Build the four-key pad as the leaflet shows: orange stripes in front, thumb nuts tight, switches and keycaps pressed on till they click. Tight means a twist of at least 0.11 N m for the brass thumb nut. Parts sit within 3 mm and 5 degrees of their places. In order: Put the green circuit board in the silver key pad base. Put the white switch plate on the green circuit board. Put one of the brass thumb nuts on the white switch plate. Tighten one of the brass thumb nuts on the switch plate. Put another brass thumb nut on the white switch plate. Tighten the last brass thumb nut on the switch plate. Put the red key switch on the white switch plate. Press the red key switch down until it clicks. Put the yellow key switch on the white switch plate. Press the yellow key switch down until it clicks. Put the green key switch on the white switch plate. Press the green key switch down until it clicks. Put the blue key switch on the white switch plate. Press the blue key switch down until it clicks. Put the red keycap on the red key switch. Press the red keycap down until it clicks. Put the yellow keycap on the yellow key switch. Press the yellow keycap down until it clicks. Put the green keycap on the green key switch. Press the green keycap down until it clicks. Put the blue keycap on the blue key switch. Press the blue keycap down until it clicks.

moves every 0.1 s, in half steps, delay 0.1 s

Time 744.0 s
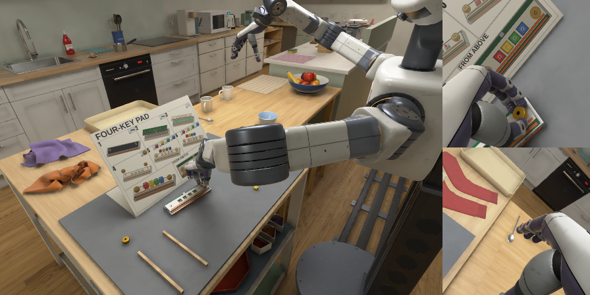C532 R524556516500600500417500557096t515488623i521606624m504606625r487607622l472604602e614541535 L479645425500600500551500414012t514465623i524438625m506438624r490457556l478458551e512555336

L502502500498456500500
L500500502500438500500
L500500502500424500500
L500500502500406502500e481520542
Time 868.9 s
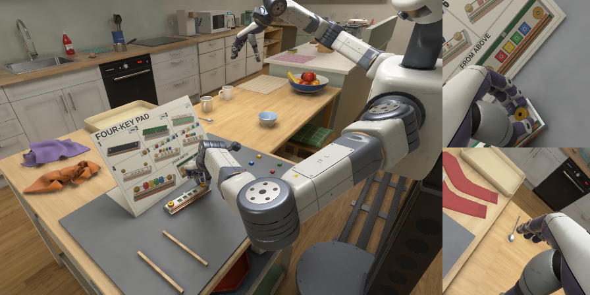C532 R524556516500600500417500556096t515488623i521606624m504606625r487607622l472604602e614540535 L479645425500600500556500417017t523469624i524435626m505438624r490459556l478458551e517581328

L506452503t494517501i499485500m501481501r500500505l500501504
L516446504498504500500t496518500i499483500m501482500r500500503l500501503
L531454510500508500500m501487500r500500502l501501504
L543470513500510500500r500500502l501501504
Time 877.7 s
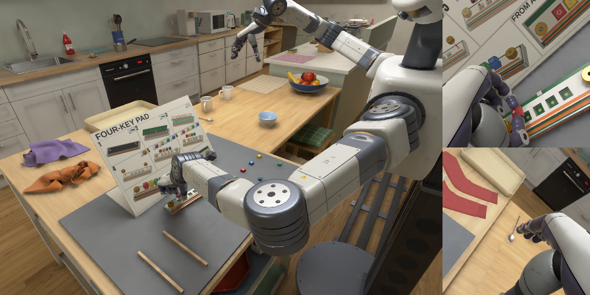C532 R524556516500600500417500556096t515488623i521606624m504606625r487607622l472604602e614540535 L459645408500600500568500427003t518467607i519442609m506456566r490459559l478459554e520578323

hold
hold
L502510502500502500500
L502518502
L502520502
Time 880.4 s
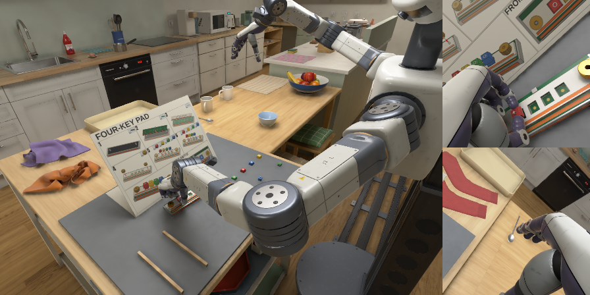C532 R524556516500600500417500556096t515488623i521606624m504606625r487607622l472604602e614540535 L459650408499600500568501426003t518467607i519442608m506456566r490459559l478459554e520580324

hold
hold
hold
L500502500
hold
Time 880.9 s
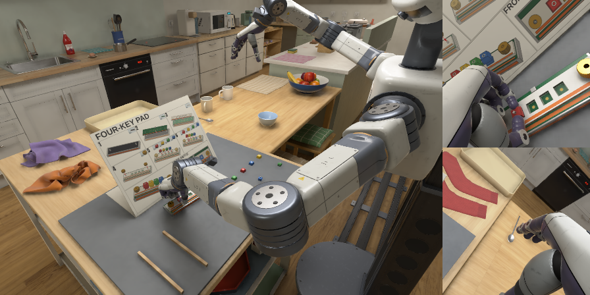C532 R524556516500600500417500556096t515488623i521606624m504606625r487607622l472604602e614540535 L459650408500600500568500426003t518467607i519442609m506456566r490459559l478459554e520580324

hold
hold
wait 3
Lt500499499i500502498
Lt500499500i500501500
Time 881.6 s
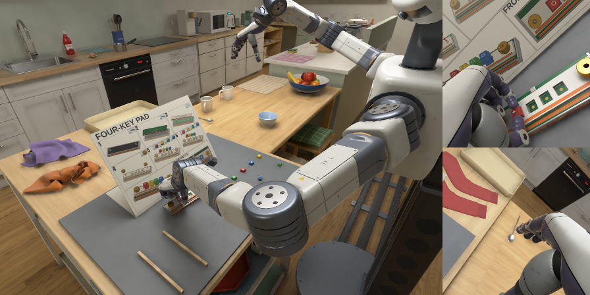C532 R524556516500600500417500556096t515488623i521606624m504606625r487607622l472604602e614540535 L459650408500600500568500426003t518467607i519442609m506456566r490459559l478459554e520580324

Lt500502500i500498500
Lt500505500i500496500
hold
Lt500501500i499495500m500500501r500500501l500500501
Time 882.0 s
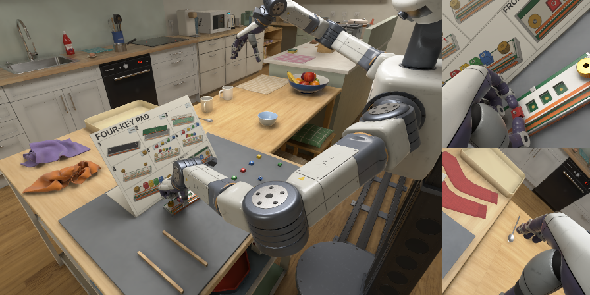C532 R524556516500600500417500556096t515488623i521606624m504606625r487607622l472604602e614540535 L459650408500600500568500426007t518470607i518440609m506456566r490459559l478459554e520580324

Li500498500m500501504r500501504l500502503
Lt500498500m500500505l500501504
Lm500500505r500501504l501502503
Li500500499m500500504l500500502
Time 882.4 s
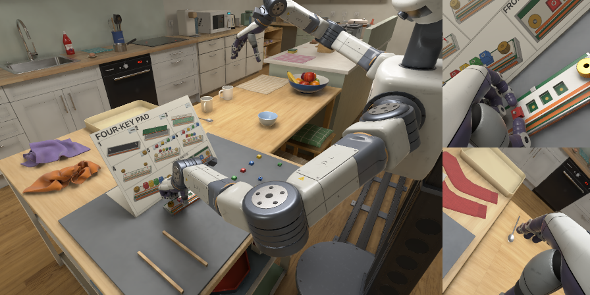C532 R524556516500600500417500556096t515488623i521606624m504606625r487607622l472604602e614540535 L459650408500600500568500426008t518470607i518437609m506456570r491460562l478460557e520580324

L502490498r500500502l500500502
L507478493r500500502
L512476487m500500501
L516488482
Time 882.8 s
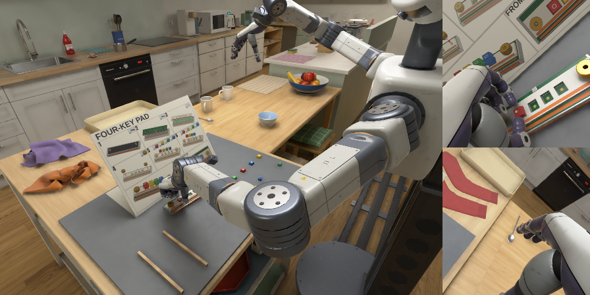C532 R524556516500600500417500556096t515488623i521606624m504606625r487607622l472604602e614540535 L460648407500600500568500426008t518469607i518437608m506457574r491460565l478461559e520579323

L514500482
L508510487
L503516494
L500520496
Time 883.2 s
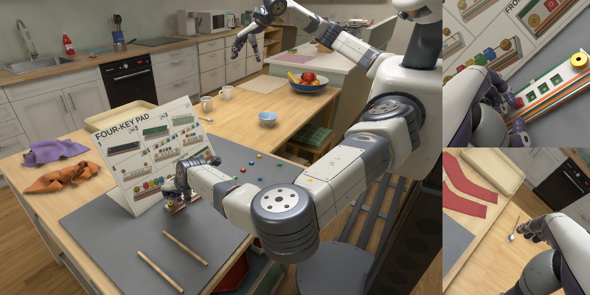C532 R524556516500600500417500556096t515488623i521606624m504606625r487607622l472604602e614540535 L462648404500600500568501426007t518469607i518437607m506457574r491460566l478461559e522578320

L502524496
L502530496i499500502e495498505
L503530494i499499503e495500505
L503528494i499499504
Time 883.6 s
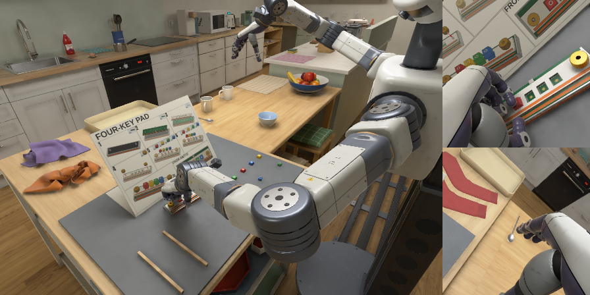C532 R524556516500600500417500556096t515488623i521606624m504606625r487607622l472604602e614540535 L462649405498600502568503426007t518469607i518438605m506457574r491460566l478461559e522578320

Li499498505
hold
Li499497506
L505524493i498496507
L507508493
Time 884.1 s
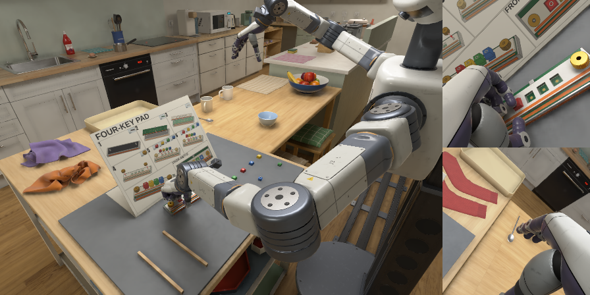C532 R524556516500600500417500556096t515488623i521606624m504606625r487607622l472604602e614540535 L462649405498600502568503426006t518469607i518439605m506457574r491460566l478461559e522577320

L513488495t499505500i497490506
L538472506496498496500i498490504
L566462520498496498500i498492501
L593470529498494500500i500500497
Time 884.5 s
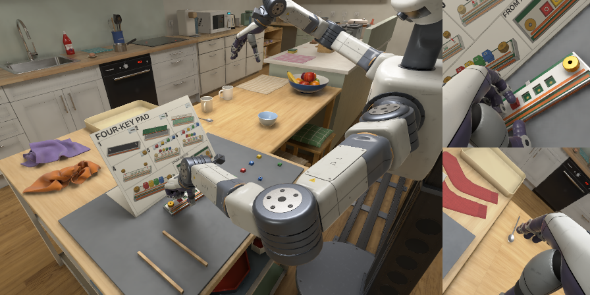C532 R523557516500600500417500556096t515488623i521606624m504606625r487607622l472604602e614540535 L467645405500600501568500427016t517473607i516429612m506457574r491460566l478461559e523576318

L609486533498492500500i501504496
L613498533500490500500
L611502533500492500500
L611502535500492498500
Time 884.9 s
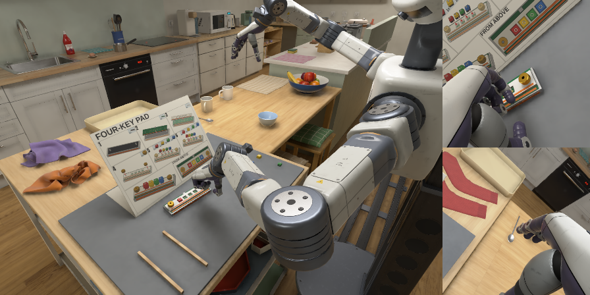C532 R524556516500600500417500556096t515488623i521606624m504606625r487607622l472604602e614540535 L489642411499600500573501431015t517474607i517431608m506457574r491460566l478461559e526575315

L613500535500492498500
L613500533500492498500
L611502533500492500500e475530543
L603512532498492500500
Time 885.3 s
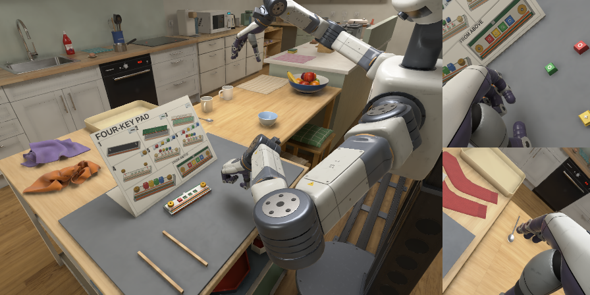C532 R524556516500600500417500556096t515488623i521606624m504606625r487607622l472604602e614540535 L512642418500600501576501435015t517474607i517432608m506457574r491460566l478461559e524579318

L587518528498494500500
L556530517498496498500
L527536507500498498500
L510528503
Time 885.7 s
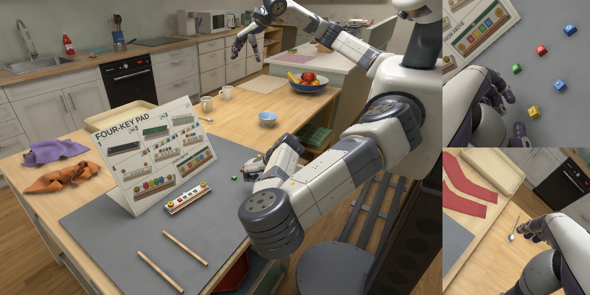C532 R524556516500600500417500556096t515488623i521606624m504606625r487607622l472604602e614540535 L527646423500600500579500439015t517474607i517432608m506457574r491460566l478461559e519588328

hold
hold
hold
L495512507500504500500
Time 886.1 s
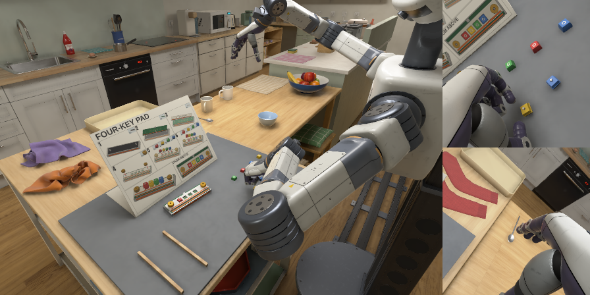C532 R524556516500600500417500556096t515488623i521606624m504606625r487607622l472604602e614540535 L528649423500600500579500439015t517474607i517432608m506457574r491460566l478461559e519590329

L490524515500506500500
L492532513
L497530506
L500520500
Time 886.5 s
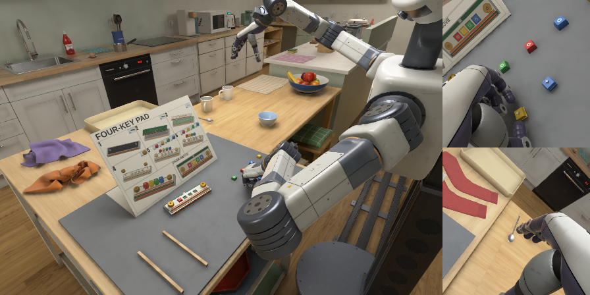C532 R524556516500600500417500556096t515488623i521606624m504606625r487607622l472604602e614540535 L527653425500600500577500437015t517474607i517432608m506457574r491460566l478461559e519592331

hold
hold
Lt501496500i501505500
hold
Li501505500
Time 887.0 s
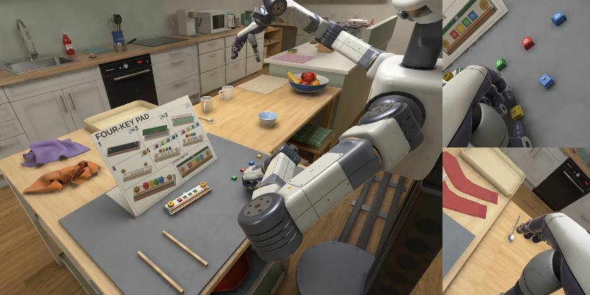C532 R524556516500600500417500556096t515488623i521606624m504606625r487607622l472604602e614540535 L527655425500600500577500437014t517474607i517433608m506457574r491460566l478461559e519593331

Lt500498500i500505500
Lt500498500i500505500
Lt500498500i500505500
Lt500497500i501505500
